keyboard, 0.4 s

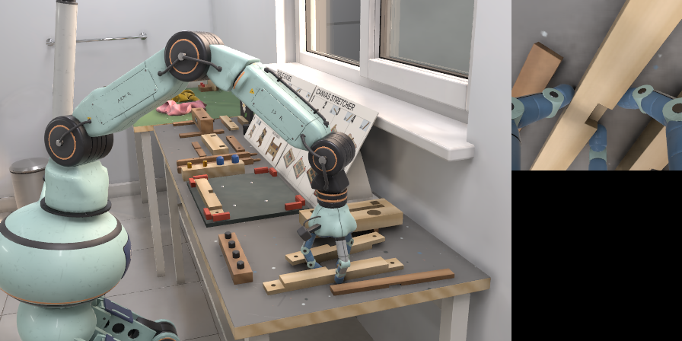R 134 569 1024, 0 100 0, -27 0 96, 42, tips 0 -32 146, 23 15 145, -23 15 145. Base. Camera 585, -1 32 95, 100 5 0

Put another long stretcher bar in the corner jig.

> r6 x21 thumb 0 6 -2 index 0 -2 0 middle 1 -2 0
